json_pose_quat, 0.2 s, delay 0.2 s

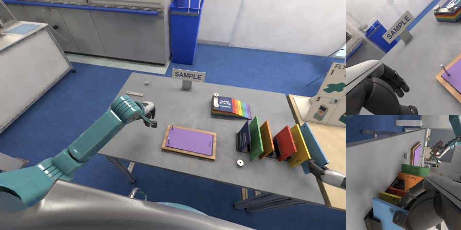R 399 -485 79, 78 -1 -63, 1 100 0, 0, tips 16 38 123, 22 53 123, 4 53 125. L 447 196 110, 0 0 -100, -100 1 0, 29, tips 15 -25 125, 21 -69 125, 4 -69 126. Base. Camera 104 16 636, 60 13 -79, 21 -98 0
{"right": {"position": [0.399, -0.485, 0.079], "rotation": [0.430, 0.003, 0.903, -0.003], "gripper": 0.000, "thumb": [0.016, 0.038, 0.123], "index": [0.022, 0.053, 0.123], "middle": [0.004, 0.053, 0.125]}, "left": {"position": [0.447, 0.196, 0.110], "rotation": [0.000, 0.704, -0.710, -0.001], "gripper": 0.029, "thumb": [0.015, -0.025, 0.125], "index": [0.021, -0.069, 0.125], "middle": [0.004, -0.069, 0.126]}, "base": [0.000, 0.000, 0.000]}

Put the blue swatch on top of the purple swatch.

{"right": {"position": [0.401, -0.484, 0.142], "rotation": [0.248, 0.000, 0.969, 0.002], "thumb": [0.018, 0.059, 0.114], "index": [0.020, 0.042, 0.118], "middle": [0.005, 0.042, 0.120]}, "left": {"thumb": [0.015, -0.024, 0.124]}}
